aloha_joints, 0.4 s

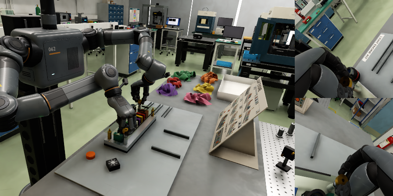R joints 46 49 -56 124 29 -100 90, 540 -106 110, 0 1 -100, 94 -34 0, 19, tips 16 29 124, 25 64 125, 6 64 124, -14 43 56. L joints 86 57 -85 105 122 -104 -134, 455 167 109, -1 -1 -100, 95 -32 0, 19, tips 17 -28 124, 25 -64 124, 6 -63 124, -14 -43 57. Torso joints 655. Base. Camera 888 -691 545, -38 83 -40, 89 44 7
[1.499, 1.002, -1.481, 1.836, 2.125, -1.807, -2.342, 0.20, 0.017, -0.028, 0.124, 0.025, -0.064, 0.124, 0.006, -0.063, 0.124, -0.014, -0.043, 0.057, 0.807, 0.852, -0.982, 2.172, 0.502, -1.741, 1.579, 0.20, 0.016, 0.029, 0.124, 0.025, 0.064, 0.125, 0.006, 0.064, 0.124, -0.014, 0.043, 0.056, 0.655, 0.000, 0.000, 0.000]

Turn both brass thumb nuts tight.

[1.523, 0.979, -1.507, 1.876, 2.052, -1.850, -2.478, 0.25, 0.016, -0.025, 0.124, 0.025, -0.067, 0.124, 0.006, -0.067, 0.124, -0.014, -0.041, 0.057, 0.832, 0.763, -0.988, 2.110, 0.493, -1.908, 1.739, 0.25, 0.016, 0.026, 0.124, 0.025, 0.067, 0.125, 0.006, 0.066, 0.124, -0.014, 0.041, 0.056, 0.654, 0.000, 0.000, 0.000]
